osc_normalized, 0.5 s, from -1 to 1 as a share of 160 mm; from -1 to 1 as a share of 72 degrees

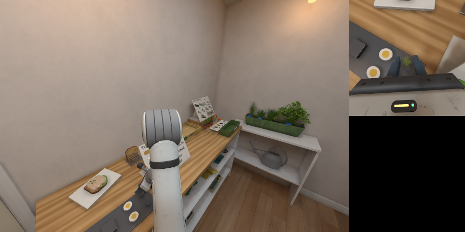R 465 -138 965, 52 33 -79, 53 -85 -1, 32. Base. Camera -14 81 1597, 63 -69 -35, -74 -67 0

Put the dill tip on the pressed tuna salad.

[0.654, 0.337, 0.164, 0.001, 0.013, 0.083, 0.48, 0.000, 0.000, 0.000]
